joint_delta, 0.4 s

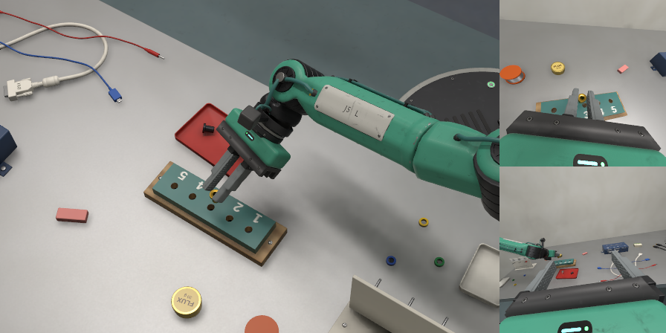R joints 19 23 9 137 -117 68 -10, 535 -209 315, 75 66 -7, 67 -75 2, 110. L joints 90 44 -108 103 28 -73 -79, 724 281 102, 75 30 -59, 38 -93 1, 17. Torso joints 608. Camera 787 959 1223, -9 -53 -84, -96 26 -6

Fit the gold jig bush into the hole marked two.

R499500501499501500499500 L488528492522478506509483
